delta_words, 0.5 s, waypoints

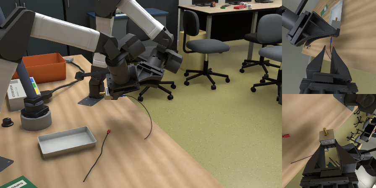R -94 424 1022, 14 76 63, -14 -61 78, 34. L -40 408 1063, -36 44 -83, -23 82 53, 22. Camera 1332, 0 39 92, 100 0 0

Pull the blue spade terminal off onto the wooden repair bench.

R close 10 L left 24 down 29 near 39 tipaway 2 ccw 2 tipleft 1
